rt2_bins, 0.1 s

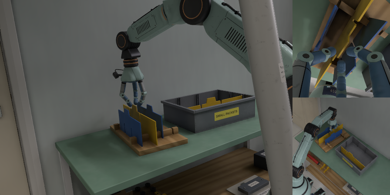R 575 128 145, 0 -1 -100, -13 -99 1, 25, tips 0 -20 146, 17 10 147, -18 11 146. Base. Camera -343 621 382, 84 -50 -21, -53 -85 -8

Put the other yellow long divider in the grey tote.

0 128 128 124 128 128 128 224 128 130 128 127 127 128 130 127 129 128 128 128
